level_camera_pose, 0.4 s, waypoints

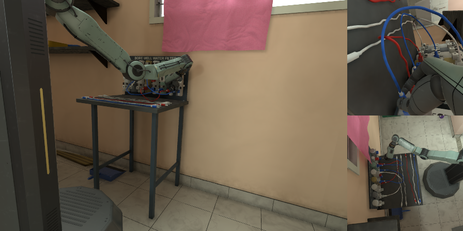R 9 87 1332, 26 77 59, -91 0 41, 0, tips 19 42 148, 22 69 150, 8 54 76, -13 51 67. Base. Camera 887, 1 20 98, 100 -5 0
R502522583526577559409500541000t500500500i500500500m500500500r500500500 B500500500

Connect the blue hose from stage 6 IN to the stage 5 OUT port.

R503521585524583551410500543000t502517494i503483494m500499500
